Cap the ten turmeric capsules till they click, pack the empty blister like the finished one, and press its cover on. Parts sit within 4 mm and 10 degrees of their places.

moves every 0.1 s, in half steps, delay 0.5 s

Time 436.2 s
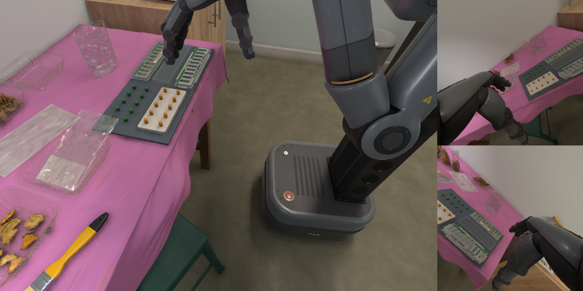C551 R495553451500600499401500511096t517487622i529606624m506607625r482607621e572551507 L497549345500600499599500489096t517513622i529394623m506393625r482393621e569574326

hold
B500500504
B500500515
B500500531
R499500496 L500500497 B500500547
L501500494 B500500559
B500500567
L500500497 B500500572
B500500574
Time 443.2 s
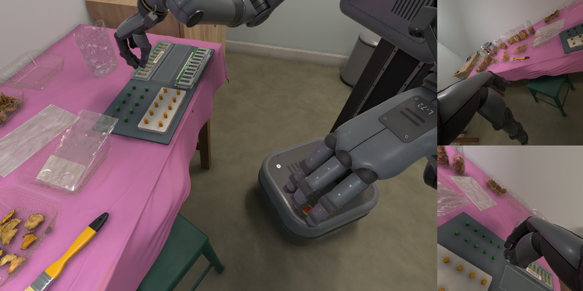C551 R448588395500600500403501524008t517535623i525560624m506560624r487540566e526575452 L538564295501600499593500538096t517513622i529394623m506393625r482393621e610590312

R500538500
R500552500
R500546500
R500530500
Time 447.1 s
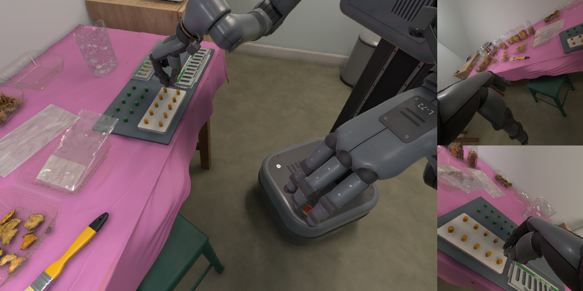C551 R470600389499600500403499524000t517542623i524554624m506552624r487540563e540585455 L538564295501600499593500538096t517513622i529394623m506393625r482393621e610590312

hold
hold
hold
R500496500t500501500i500499500
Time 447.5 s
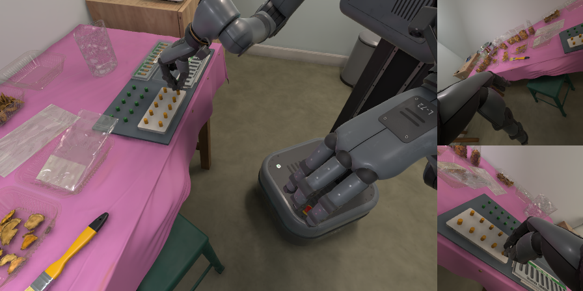C551 R472601389499600500403499524000t517542623i524554624m506552624r487540563e541586455 L538564295501600499593500538096t517513622i529394623m506393625r482393621e610590312

R498492501t500497500i500502500m500504500r500500502
R491490501t500492500i501506500m500508500r500500503
R477492506t500491500i501507500m500509500r500500504
R450494513
R427496517
R416500520
R419504520
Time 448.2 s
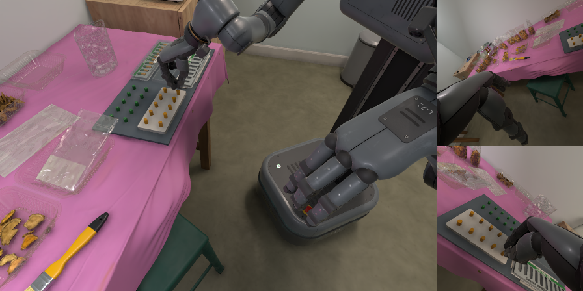C551 R471600389499600500403499524000t517539623i524556624m506555624r487540564e540585455 L538564295501600499593500538096t517513622i529394623m506393625r482393621e610590312

R440516515
R461524510e489490505
R482522505
R494514502
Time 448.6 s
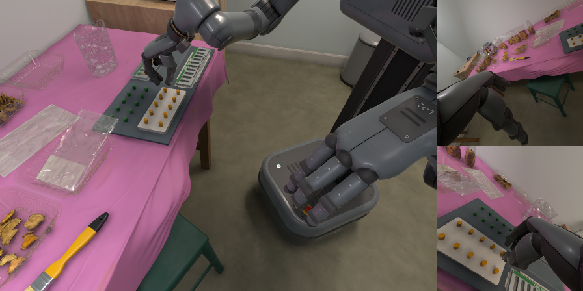C551 R457599392499600500403499524012t517533623i525561625m506561624r487540567e534582454 L538564295501600499593500538096t517513622i529394623m506393625r482393621e610590312

hold
hold
hold
R502510499
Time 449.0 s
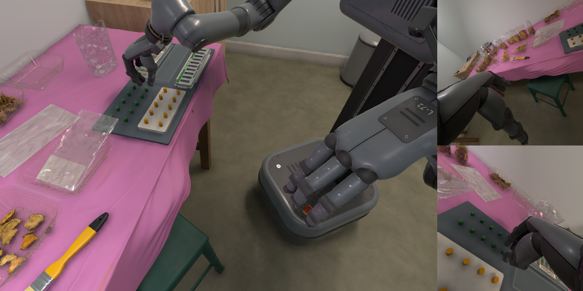C551 R447603395499600500403499524012t517532623i525562625m506561624r487540567e531579454 L538564295501600499593500538096t517513622i529394623m506393625r482393621e610590312

R502518499
R500518500
R500512500
R500506500
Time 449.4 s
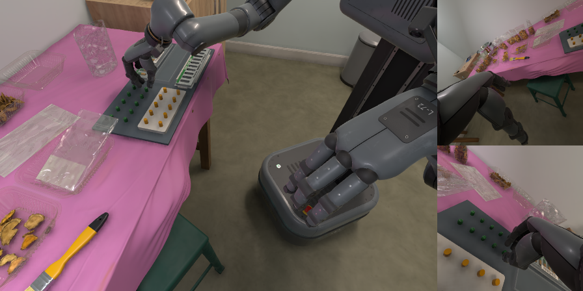C551 R447604394499600500403499524012t517532623i525562625m506561624r487540567e531579454 L538564295501600499593500538096t517513622i529394623m506393625r482393621e610590312

hold
hold
Rt500502500i500497500m500498500
Rt500505500i500495500m500496500
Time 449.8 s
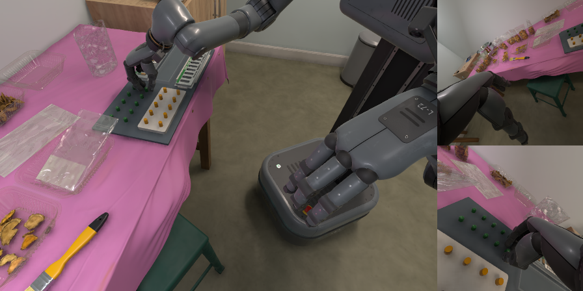C551 R447607394499600500403499524012t517532623i525562625m506561624r487540567e532580454 L538564295501600499593500538096t517513622i529394623m506393625r482393621e610590312

Ri499495500m500496500
Rt500504500i499494500m500496500
Rt500504500i499494500m500496500
Rt500499500i500496500m500495500
Rt500502499i500498499m500499500
Rt500504499m500500499r500500498
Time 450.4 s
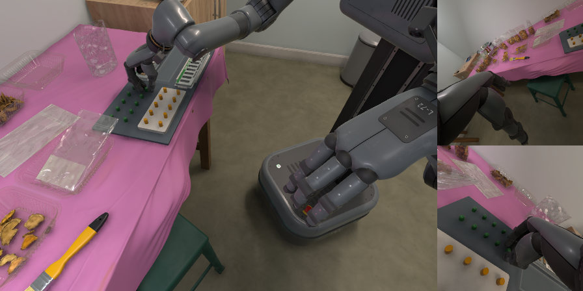C551 R447608394499600500403499524007t517535623i525558625m506559624r487540567e532580454 L538564295501600499593500538096t517513622i529394623m506393625r482393621e610590312

Rt500506499i500498499m500499499r500500497
hold
Rr500500497
hold
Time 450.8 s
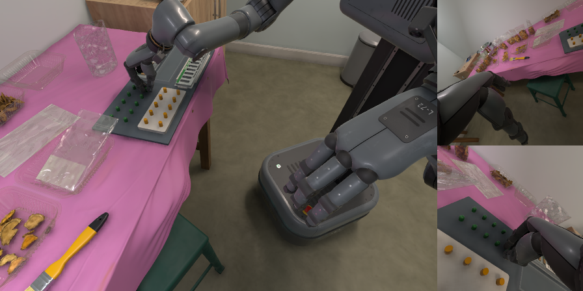C551 R447607394499600500403499524002t517536624i524554625m506555625r487540567e532580454 L538564295501600499593500538096t517513622i529394623m506393625r482393621e610590312

hold
R500502500
hold
hold
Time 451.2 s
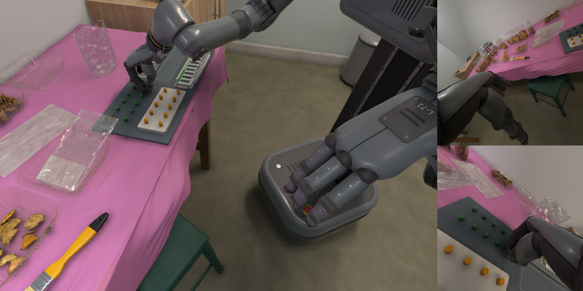C551 R447607394499600500403499524001t517538624i524554625m506556625r487541564e532580454 L538564294501600499593500538096t517513622i529394623m506393625r482393621e610590312

R500498500
R500490500
R502482499
R509470499
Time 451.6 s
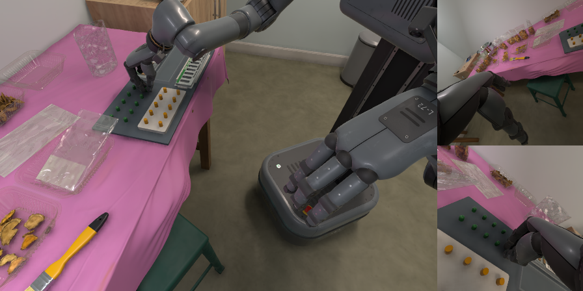C551 R447607394499600500403499524001t517538624i524554625m506556625r487541562e532580454 L538564295501600499593500538096t517513622i529394623m506393625r482393621e610590312

R523464494
R551470489
R576480483
R587492481e530520508
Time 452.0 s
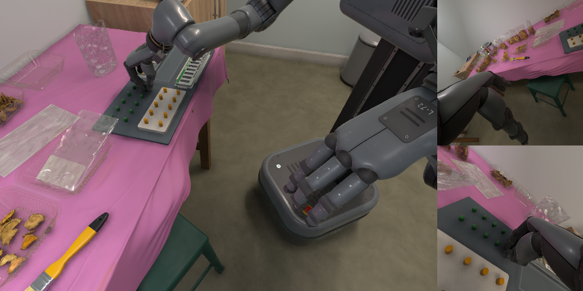C551 R448606394499600500403499524000t517538624i524554625m506556625r487541562e532580453 L538564295501600499593500538096t517513622i529394623m506393625r482393621e610590312

R581500480
R560508485
R538510491
R517508496
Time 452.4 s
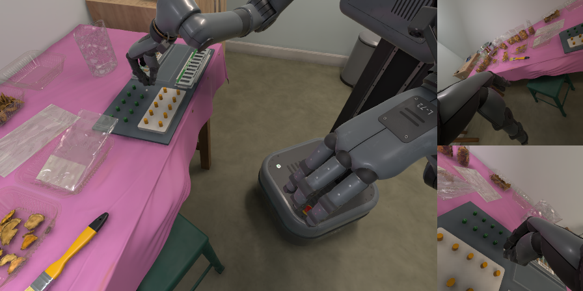C551 R455600392499600500403499524000t517538624i524554625m506556625r487541562e535582454 L538565295501600499593500538096t517513622i529394623m506393625r482393621e610590312

R506506498
hold
hold
hold
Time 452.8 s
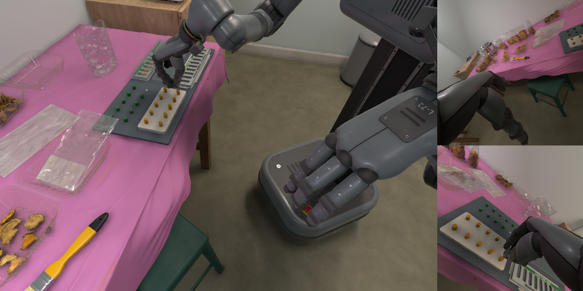C551 R470600389499600500403499524000t517538624i524554625m506556625r487541562e540585455 L538564295501600499593500538096t517513622i529394623m506393625r482393621e610590312

R498506501
R500512500
R500514500
R500510500t501503499i500499500
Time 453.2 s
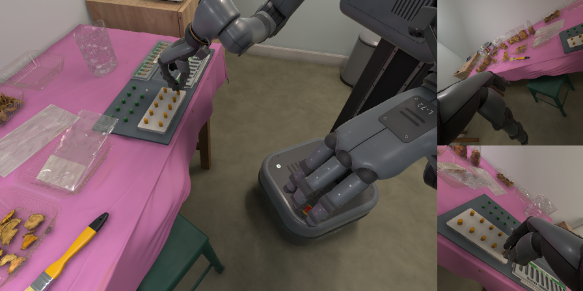C551 R472601389499600500403499524000t517538624i524554625m506556625r487541562e541586455 L538564295501600499593500538096t517513622i529394623m506393625r482393621e610590312

R500508500t500501500m500499500
R500506500t500499500i500501500m500501500
Rt500498500m500502500
R500500500t500498500i500502500m500502500
Rt500498500i500503500m500503500
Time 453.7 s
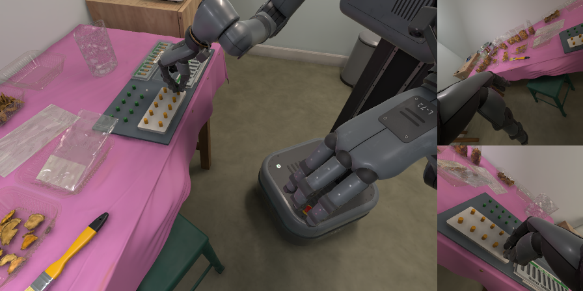C551 R472603389499600500403499524000t517538624i524554625m506556625r487541562e541586455 L538564295501600499593500538096t517513622i529394623m506393625r482393621e610590312

R500496500t500495500i501508500m500506500r500500501
R500486500t500496500m500505500r500500502
R500478500i500504500m500502500r500500503
R491478501m500499500r500500503
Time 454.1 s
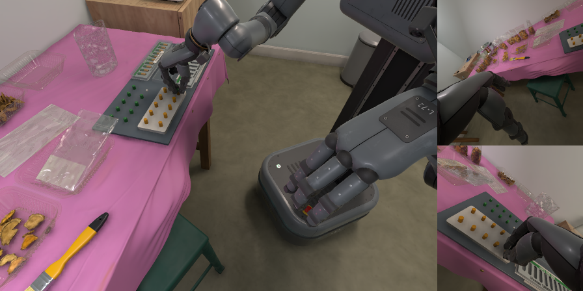C551 R472604389499600500403499524003t517536624i524555625m506557625r487541562e542586455 L538564295501600499593500538096t517513622i529394623m506393625r482393621e610590312

R477482506
R450490513
R425494518r500500501
R413496522e461472500
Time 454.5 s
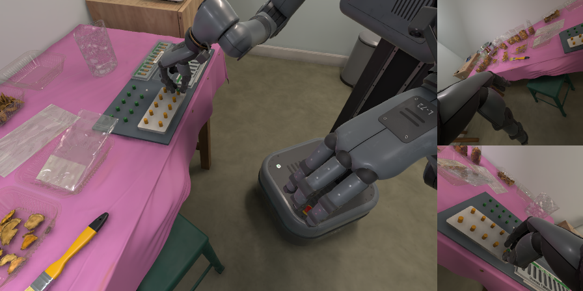C551 R472602389499600500403499524014t517532624i525562625m506563625r487540564e541586455 L538564295501600499593500538096t517513622i529394623m506393625r482393621e610590312

R413498522
R414502521
R419506520
R440518515
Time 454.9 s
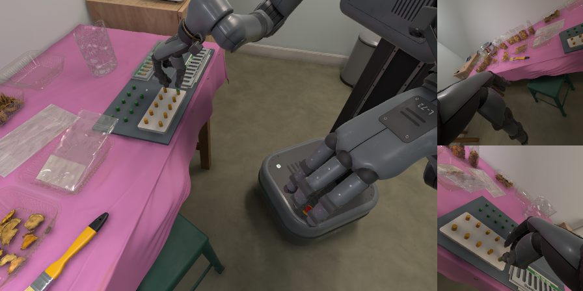C551 R464599390499600500403499524014t517532624i525562625m506562625r487540566e536583454 L538564295500600499593500538096t517513622i529394623m506393625r482393621e610590312

R461526510
R482522505
R496512501
R502506499
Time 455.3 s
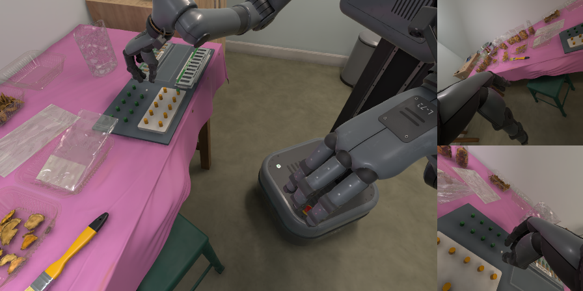C551 R445599395500600500403500524014t517532624i525562625m506562625r487540567e528577452 L538564295500600499593500538096t517513622i529394623m506393625r482393621e610589312

hold
hold
R500500500
R500502500
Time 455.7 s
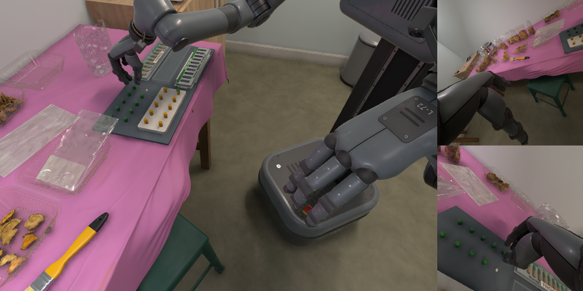C551 R438603397499600500403499524014t517532624i525562625m506562625r487540567e527576452 L538564295501600499593500538096t517513622i529394623m506393625r482393621e610589312

R500510500
R500518500
R498518501
R500514503
hold
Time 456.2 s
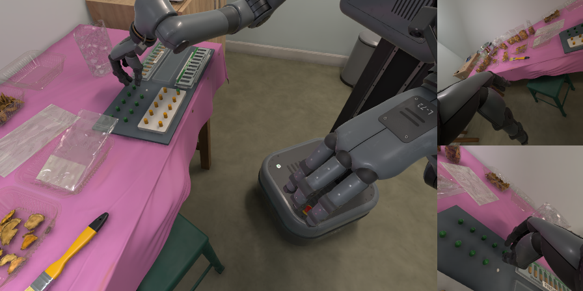C551 R438604397499600500403499524014t517532624i525562625m506562625r487540567e527576452 L538564295501600499593500538096t517513622i529394623m506393625r482393621e610589312

hold
Rt500504500i500496500m500497500
Rt500506500i499494500m500495500
Rt500507500i499493500m500495500
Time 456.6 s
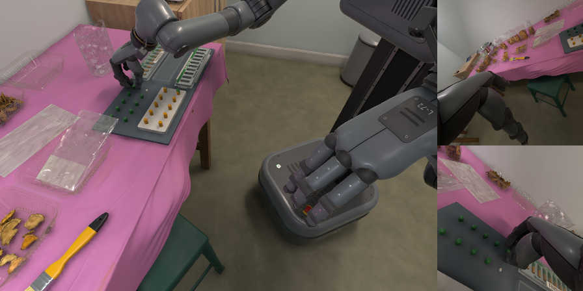C551 R438608397499600500403499524014t517532624i525562625m506562625r487540567e528577452 L538564295501600499593500538096t517513622i529394623m506393625r482393621e610589312

Rt500507500i499493500m500494500
R500498500m500494499
R500490500t501505498i500497498m500498499r500500499
R502480499r500500498
R510470498m500500499r500500497
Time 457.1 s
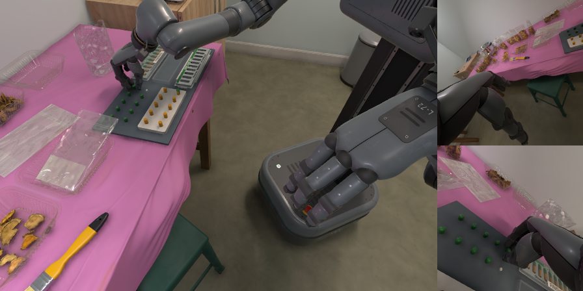C551 R438608397499600500403499524006t517535624i524558625m506558625r487540567e528577452 L538564295501600499593500538096t517513622i529394623m506393625r482393621e610589312

R524466496r500500497
R550470487i500498500
R575480482e524518513
R586492479e529522514
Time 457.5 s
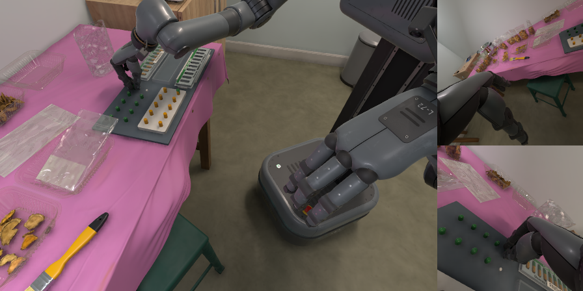C551 R438606397499600500403499524001t516537625i524554625m506555625r487540566e528576452 L538564295501600499593500538096t517513622i529394623m506393625r482393621e610589312

R582500482
R562506484
R539510490
R518508495
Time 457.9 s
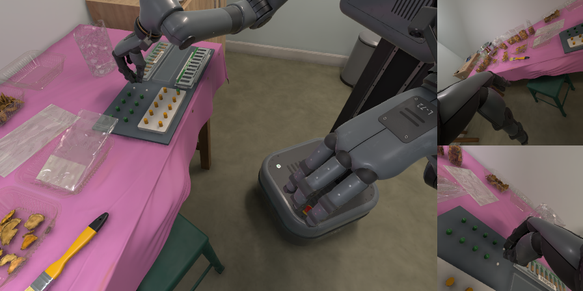C551 R446600395499600500403499524002t517538624i524555625m506556625r487540563e531579453 L538565295501600499593500538096t517513622i529394623m506393625r482393621e610589312

R504506499
hold
hold
hold
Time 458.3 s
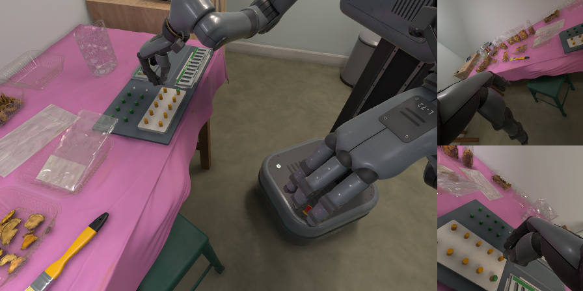C551 R461600391498600500403499524002t517538624i524555625m506556625r487540563e536583455 L538564295501600499593500538096t517513622i529394623m506393625r482393621e610589312

R500506500
R500510500
R502512499
R502512499t500503499i500498499r500500499
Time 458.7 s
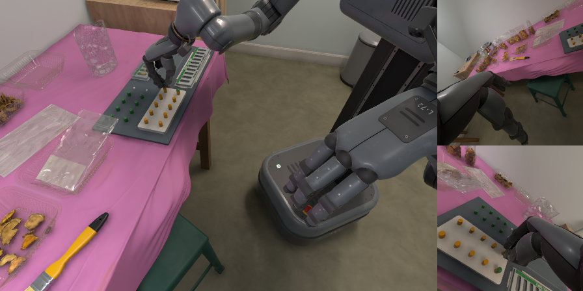C551 R462601391499600500403499524002t517538624i524555625m506557625r487540563e537583455 L538564295501600499593500538096t517513622i529394623m506393625r482393621e610590312

R500510500t500501500i500499500m500499500r500500499
R500506500t500499500i500501500m500501500r500500501
Rt500499500i500502500m500502500r500500501
R500498500t500498500i500502500m500502500
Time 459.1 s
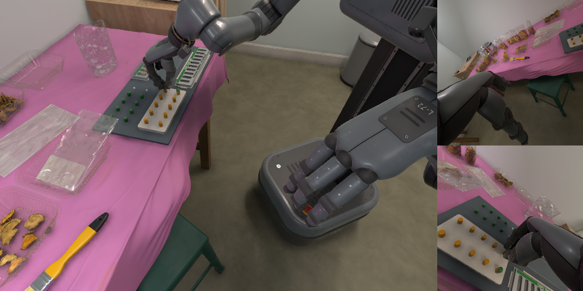C551 R462603391499600500403499524002t517538624i524555625m506557625r487540563e537583455 L538564295501600499593500538096t517513622i529394623m506393625r482393621e610590312

Rt500498500i500503500m500503500
R500494500t500495500i501506500m500505500
R500486500t500497500m500503500r500500502
R498478501i500503500r500500503
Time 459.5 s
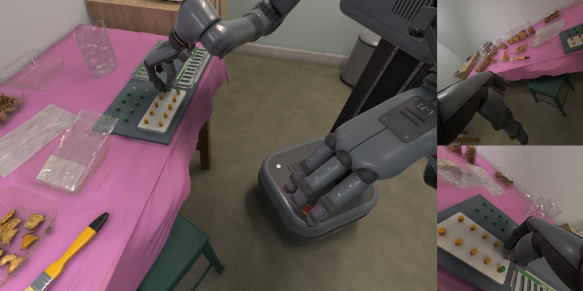C551 R462604391499600500403499524004t516536624i524556625m506557625r487540563e538584455 L538564295501600499593500538096t517513622i529394623m506393625r482393621e610590312

R490478497
R477484494
R446492486r500500501
R425502479
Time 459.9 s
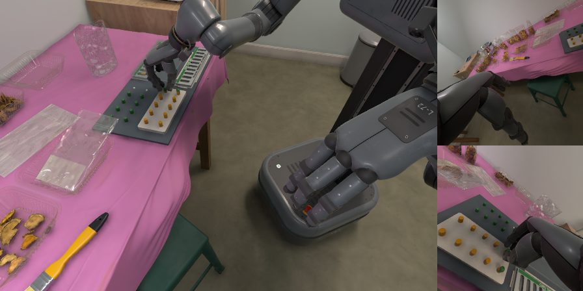C551 R462603391499600500403499524013t516532624i525561625m506562625r487540564e537584455 L538564295501600499593500538096t517513622i529394623m506393625r482393621e610590312

R434514483
R456524489
R479522495e492494499
R494514499
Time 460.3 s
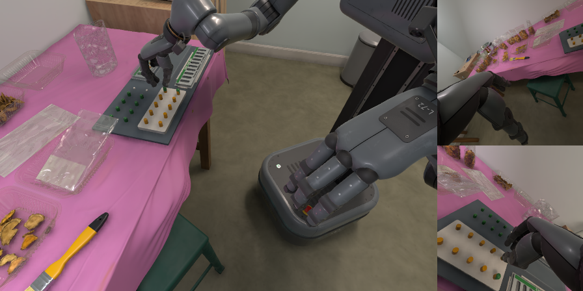C551 R456599389499600500403499524013t516532624i525562625m506562625r487540566e533581451 L538564295500600499593500538096t517513622i529394623m506393625r482393621e610590312

hold
hold
hold
R500510500
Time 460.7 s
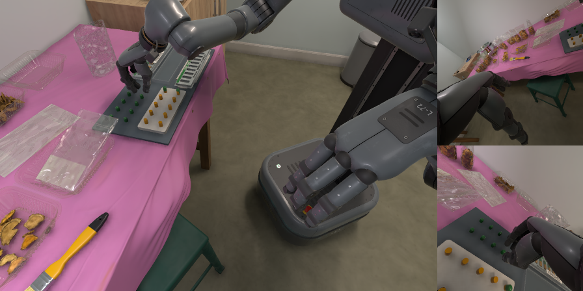C551 R446603387500600500403499524013t516532624i525562625m506562625r487540567e528578447 L538565294501600499593500538096t517513622i529394623m506393625r482393621e610590312

R500518500
R502520499
R500514497
R500508500
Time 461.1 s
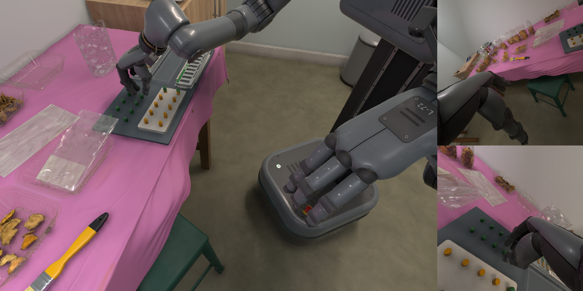C551 R446604387499600500403499524013t516532624i525562625m506562625r487540567e528578447 L538564294501600499593500538096t517513622i529394623m506393625r482393621e610590312

hold
hold
R500500500t500504500i500495500m500496500
Rt500506500i499493500m500494500
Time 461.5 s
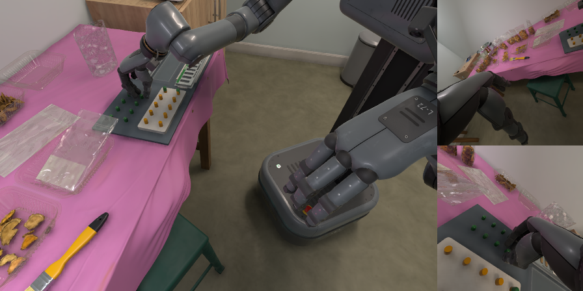C551 R446607387499600500403499524013t516532624i525562625m506562625r487540567e529578447 L538564295501600499593500538096t517513622i529394623m506393625r482393621e610590312

Ri499493499m500494499
Rt500506499i499493499m500494499
R500498500t500502499i500496499m500499499
R500490500t501505498i500498499m500499499r500500499
R502480499r500500497
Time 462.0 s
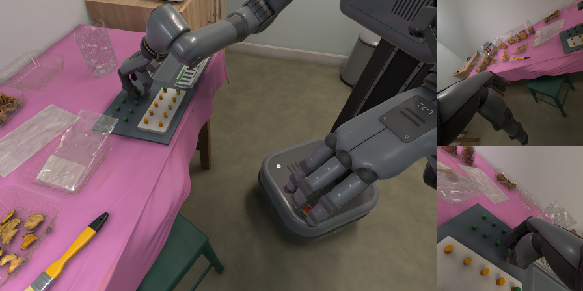C551 R445608387499600500403499524010t516533624i525560625m506560625r487540567e529578447 L538564295501600499593500538096t517513622i529394623m506393625r482393621e610590312

R510470498t501505499m500498500
R524464496i500498499r500500497
R551470489
R575480482
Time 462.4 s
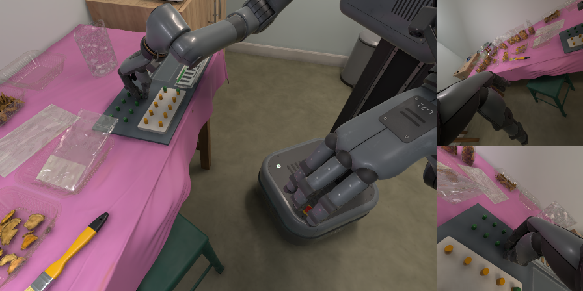C551 R446607387499600500403499524002t516536624i524554625m506556625r487540567e529578447 L538564295501600499593500538096t517513622i529394623m506393625r482393621e610590312

R586490479
R582500482e529520507
R560506488
R536510492
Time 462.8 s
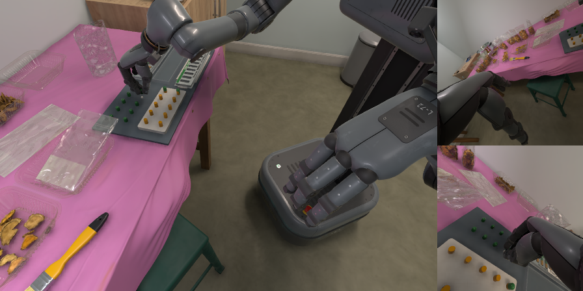C551 R449601386499600500403499524001t517538624i524554624m506556625r487540563e530579447 L538564295501600499593500538096t517513622i529394623m506393625r482393621e610590312

R518510495
hold
R500502500
hold
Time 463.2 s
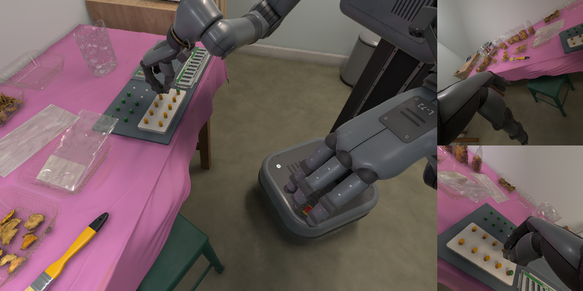C551 R466599382499600500403499524001t517538624i524554624m506556625r487540563e536584449 L538564294501600499593500538096t517513622i529394623m506393625r482393621e610590312

hold
hold
R500506500
R500510500t500504499i500498500m500497498
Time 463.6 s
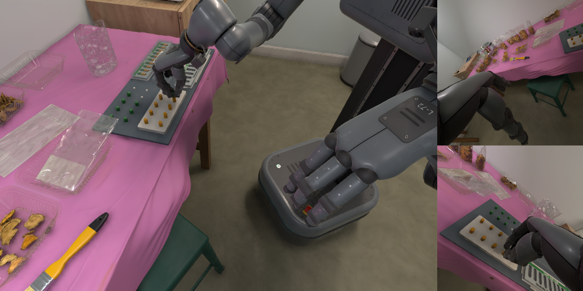C551 R470601381499600500403499524001t517538624i524554624m506556625r487540563e537584448 L538564295501600499593500538096t517513622i529394623m506393625r482393621e610590312

R501512502
R501512502t500503499i500499500m500498499
R500510500t500501499m500499500
R500506500t500499500i500501500m500501501
Rt500499500i500501499m500502500
R500500500t500498500i500502499m500503500
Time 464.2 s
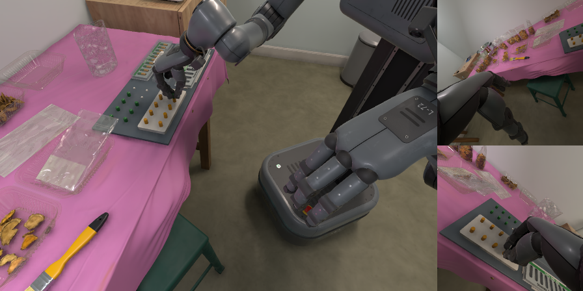C551 R470602381499600500403499524001t517538624i524555625m506555625r487540563e538585449 L538564295501600499593500538096t517513622i529394623m506393625r482393621e610590312

R500498500t500498500i500503500m500503500
R500494500t500496500i501506500m500505500r500500501
R500486500r500500502
R498478501m500502500r500500503
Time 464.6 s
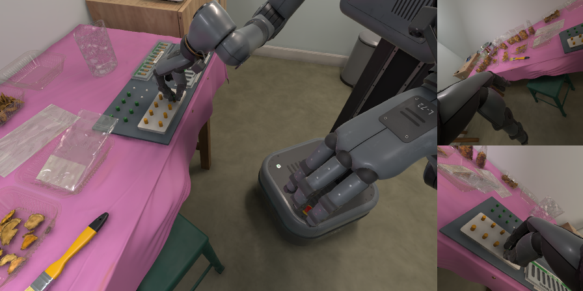C551 R470604381499600500403499524003t516536624i524555625m506556625r487540563e538585449 L538564295501600499593500538096t517513622i529394623m506393625r482393621e610590312

R490478502r500500503
R477484506
R452490512i500500501
R427494517
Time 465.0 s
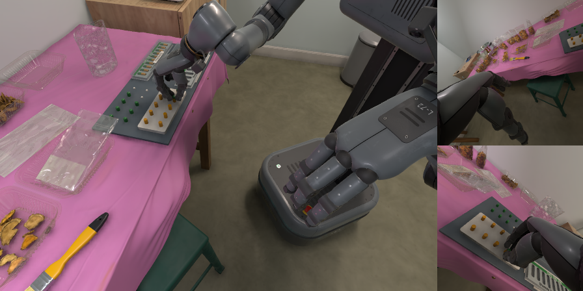C551 R470603381499600500403499524010t516533624i525559624m506561625r487540563e538585449 L538564295501600499593500538096t517513622i529394623m506393625r482393621e610590312

R413496522
R412498520e463470499
R414502521
R422506521
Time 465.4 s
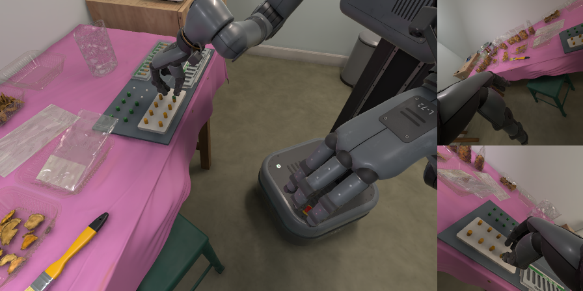C551 R466599382499600500403499524013t516532624i525561624m506562625r487540566e535583448 L538564294501600499593500538096t517513622i529394623m506393625r482393621e610590312

R440518515
R460526509
R481522504
R494512502
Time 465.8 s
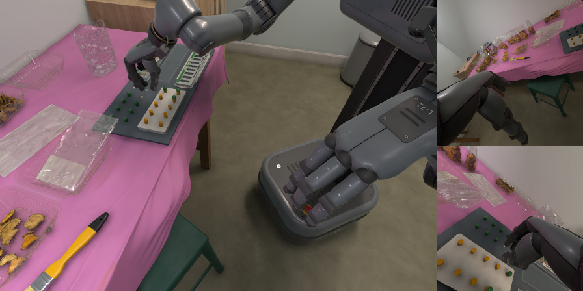C551 R448599386500600500403499524013t516532624i525561625m506562625r487540566e527576447 L538565295501600499593500538096t517513622i529394623m506393625r482393621e610590312

R500506500
hold
hold
hold
